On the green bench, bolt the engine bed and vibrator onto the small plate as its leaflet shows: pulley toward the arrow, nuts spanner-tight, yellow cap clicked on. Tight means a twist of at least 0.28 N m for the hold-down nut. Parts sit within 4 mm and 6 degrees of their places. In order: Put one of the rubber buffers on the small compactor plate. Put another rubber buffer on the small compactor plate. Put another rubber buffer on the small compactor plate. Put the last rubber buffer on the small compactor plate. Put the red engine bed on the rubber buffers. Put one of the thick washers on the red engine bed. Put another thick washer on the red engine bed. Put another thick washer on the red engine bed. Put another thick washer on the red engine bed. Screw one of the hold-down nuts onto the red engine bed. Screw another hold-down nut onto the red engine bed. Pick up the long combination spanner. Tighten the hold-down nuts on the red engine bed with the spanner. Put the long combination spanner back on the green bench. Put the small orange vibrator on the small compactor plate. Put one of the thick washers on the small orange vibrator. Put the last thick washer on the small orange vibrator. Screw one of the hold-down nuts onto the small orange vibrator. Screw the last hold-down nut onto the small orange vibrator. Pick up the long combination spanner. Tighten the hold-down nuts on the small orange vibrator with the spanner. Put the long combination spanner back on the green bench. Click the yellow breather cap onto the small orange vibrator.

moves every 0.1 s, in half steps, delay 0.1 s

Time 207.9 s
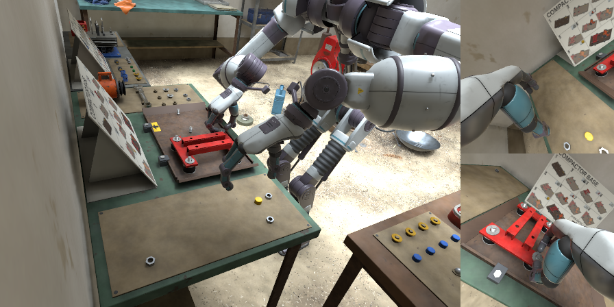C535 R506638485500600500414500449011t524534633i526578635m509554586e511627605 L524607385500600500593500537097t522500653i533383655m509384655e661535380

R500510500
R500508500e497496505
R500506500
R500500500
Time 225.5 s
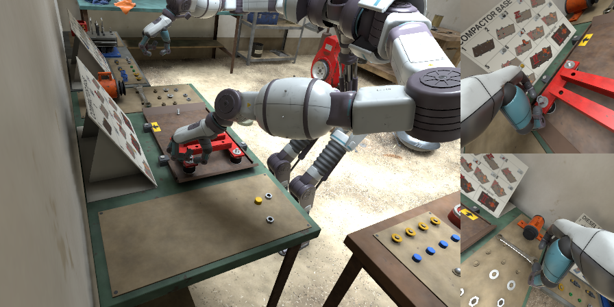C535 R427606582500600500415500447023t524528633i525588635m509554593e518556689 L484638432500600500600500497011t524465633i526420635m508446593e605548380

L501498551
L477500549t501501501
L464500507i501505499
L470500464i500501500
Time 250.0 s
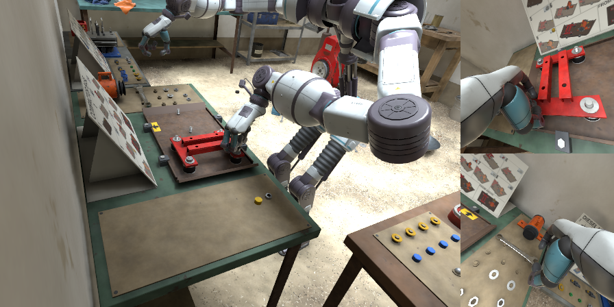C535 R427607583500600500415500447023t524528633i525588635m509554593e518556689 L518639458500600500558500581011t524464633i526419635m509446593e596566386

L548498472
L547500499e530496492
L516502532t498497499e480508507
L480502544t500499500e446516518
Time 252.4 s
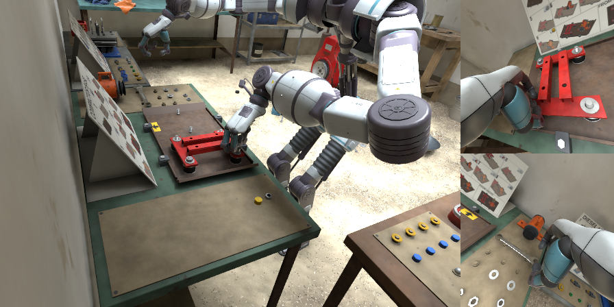C535 R427607583500600500415500447023t524528633i525588635m509554593e518556689 L518639458500600500558500581010t524463633i526420635m509446593e596566386

L548500472e555488483
L547500499
L516502532t499497499i500499500
L480500544t500500499
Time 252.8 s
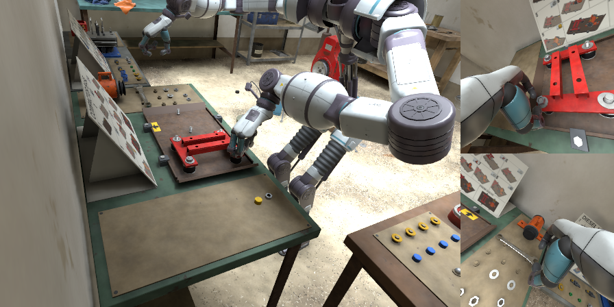C535 R427606582500600500415500447023t524528633i525588635m509554593e518556689 L526638453500600500558500581010t524464634i526420635m509446593e605564383

L452502528e444510519
L453502501i501506499e467496509
L484498468e517484491
L520498456i500501500e549482482
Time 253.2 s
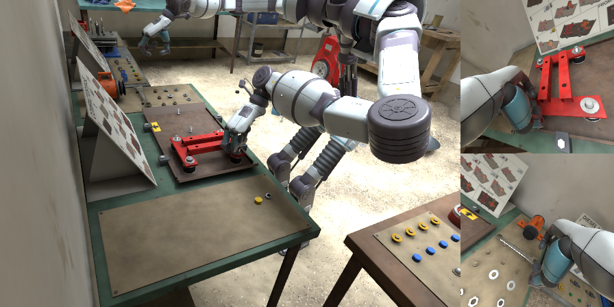C535 R427607583500600500415500447023t524528633i525588635m509554593e518556689 L518639458500600499558500581011t524464633i526419635m509446593e596566386

L547500474e555488483
L541502493
L504502514t499497500
L478502522t500499500
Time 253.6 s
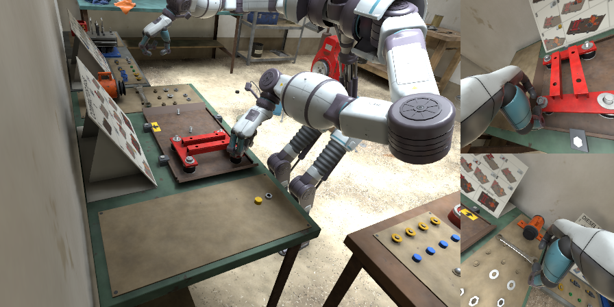C535 R427606582499600500415499447023t524528633i525588635m509554593e518556689 L525638453500600500558500581011t524465633i526420635m509446593e605564383

L480500514
hold
hold
hold
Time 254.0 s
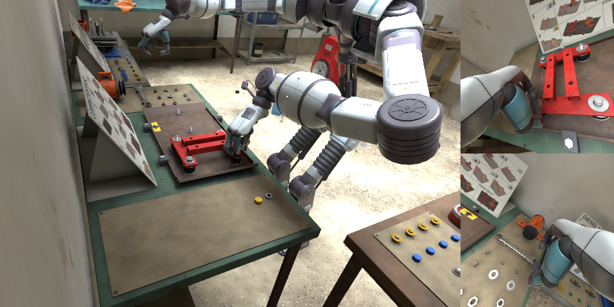C535 R427607583500600500415500447023t524528633i525588635m509554593e518556689 L522639455500600499558500581010t524464633i526420635m509446593e601566384

hold
L516500488
L529500482
L517500507e501500498
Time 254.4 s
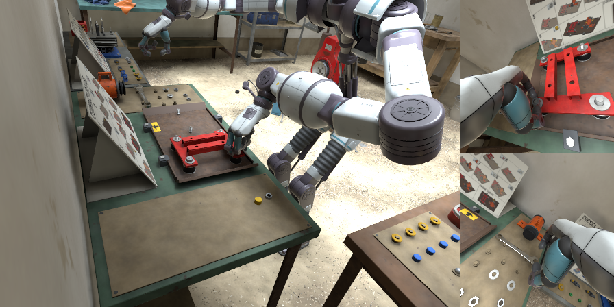C535 R427607582500600500415500447023t524528633i525588635m509554593e519556689 L523639455500600499559500581010t524464633i526420635m509446593e603565384

L490500538e454512513
L460500535e442512518
L446500513501500498500e455504514
L470502481i501505498e498492499
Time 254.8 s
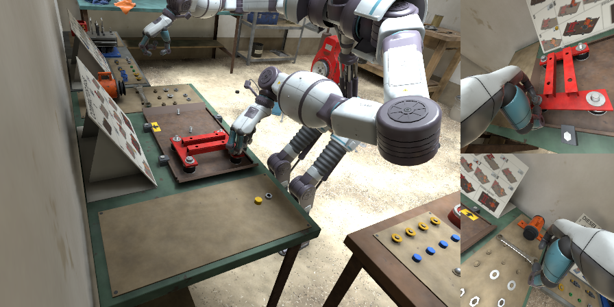C535 R427606582499600500415500447023t524528633i525588635m509554593e518556689 L522638458500600500558500581012t524464633i525416637m509446593e599566385

L507500456i500501499e541482484
L539498463
L555500488
L530502517t496496499i500500501
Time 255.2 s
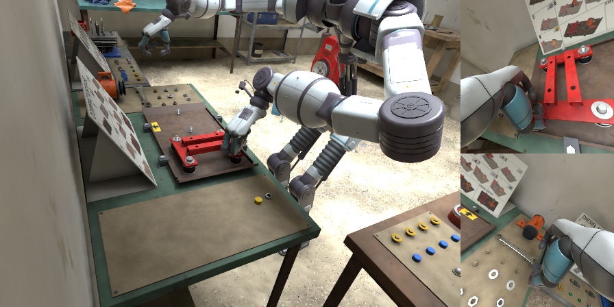C535 R427607583500600500415500447023t524528633i525588635m509554593e519556689 L521638453501600500558500581013t527467634i526420635m509446593e602564384

L494502543e457516515
L461500537t500499500e441512519
L448500514t501500500i501504499e455502514
L472502480i501505498e498492499
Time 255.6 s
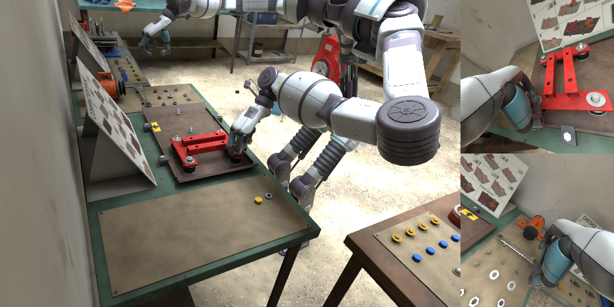C535 R427607582500600500415500447023t524528633i525588635m509554593e518556689 L522638458500600500558500582012t524463633i525416637m509446593e599566385

L505498455t500501500i500501499e542482482
L538498464e556486481
L553500488e546494487
L530502517t496496498e506508501
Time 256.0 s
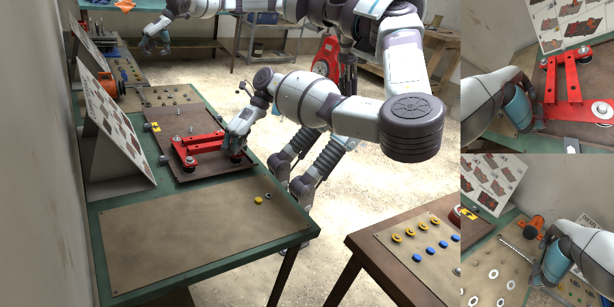C535 R427607583500600500415500447023t524528633i525588635m509554593e519556689 L521638453501600500558500581013t527467635i526420635m509446593e602564384

L494502543e460520514
L462500536t500499500e444516519
L448500514e455504514
L471500482i501505499e497490498
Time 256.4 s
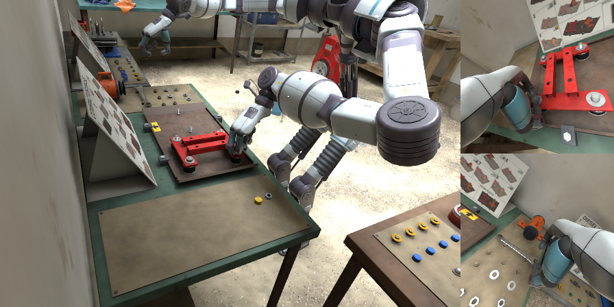C535 R427607582500600500415500447023t524528633i525588635m509554593e518556689 L522638458500600500558500582012t524463633i525416636m509446593e599567385

L507498456i500501500e541482484
L539500463e556486481
L552500486e546494487
L531502518t496496498e507508499
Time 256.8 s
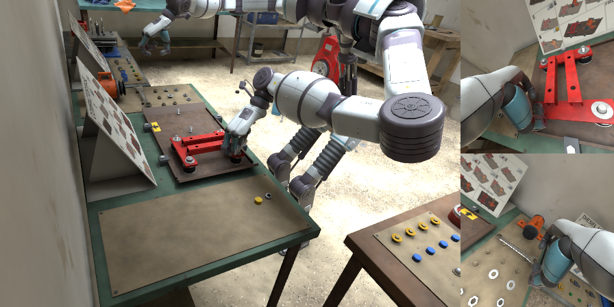C535 R427607583500600500415500447023t524528633i525588635m509554593e519556689 L521638453501600500558500581013t527467635i526420635m509446593e603564384

L496502544e459518516
L461502537e444518519
L446500513t501500500e455506514
L470500481e497490498
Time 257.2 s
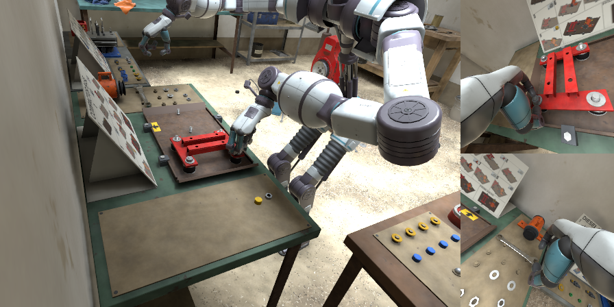C535 R427607582500600500415500447023t524528633i525588635m509554593e518556689 L522638458500600500558500582012t523463633i525416636m509446593e599567385

L504498456e539480483
L539500463e556486481
L555502488t497498500e546496487
L531502518t494496499e506508501
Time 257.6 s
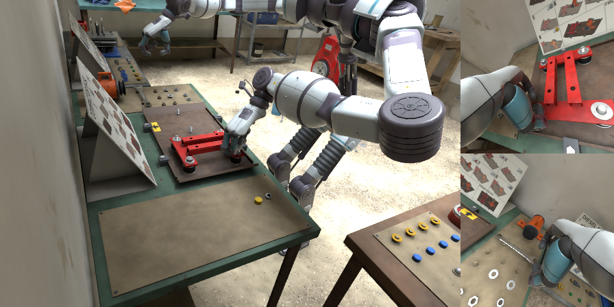C535 R427607583500600500415500447023t524528633i525588635m509554593e519556689 L521638453501600500558499581014t529467634i526420635m509446593e602564384

L496500544t498498500e459518516
L462500536t499500500e444514519
L448502514t501500500e455506514
L470502481i501505499e497492498
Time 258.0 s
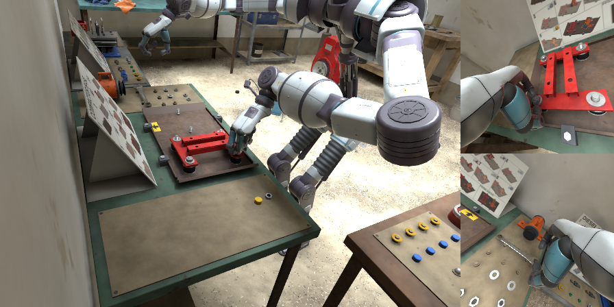C535 R427607582500600500415500447023t524528633i525588635m509554593e518556688 L522638458500600500558500582012t523463633i525416636m509446593e599566385

L505498455i500501500e541482484
L539498463e556484481
L554500487
L531502518t495496498
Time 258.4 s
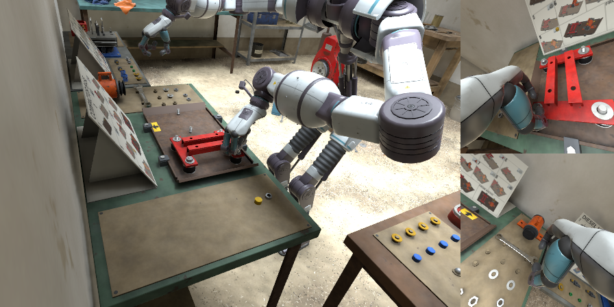C535 R427607583500600500415500447023t524528633i525588635m509554593e518556689 L521638453501600500558500581014t528467635i526420635m509446593e602564384

L496502544t498498499
L461502537t500499500e441514519
L449502517t501500500e451502514
L480500495i501505498
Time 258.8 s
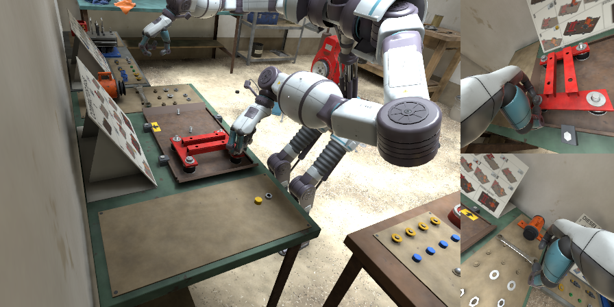C535 R427607582500600500415500447023t524528633i525588635m509554593e518556689 L522638458500600500558500582012t523463633i525416637m509446593e599567385

L518498480i500501499
L525498480
hold
hold
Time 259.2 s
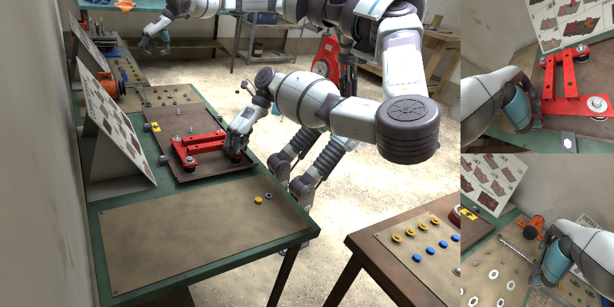C535 R427606582500600500415500447023t524528633i525588635m509554593e518556689 L522638455500600500558500581010t524463633i526420635m509446593e601566384

hold
hold
hold
L520500486
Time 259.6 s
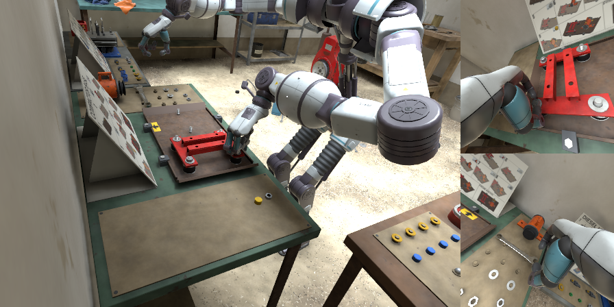C535 R427607583500600500415500447023t524528633i525588635m509554593e518556689 L522639456501600500558500581010t524463633i526420635m509446593e601566384

L531500481
L517500507
L490498538e457512515
L461500533e442508518
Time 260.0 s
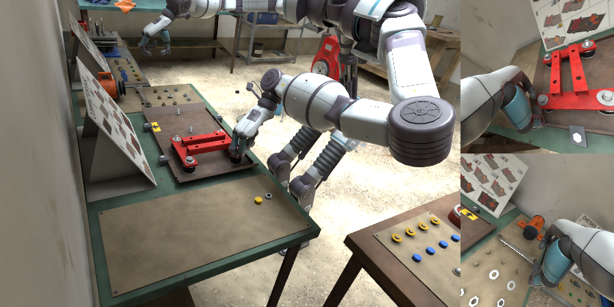C535 R427606582500600500415500447023t524528633i525588635m509554593e518556689 L526638454500600500558500581010t524463633i526420635m509446593e605566383

L446502513e455502514
L470502481i501505499e498492499
L505498455i500501500e542480482
L539500463e557484480
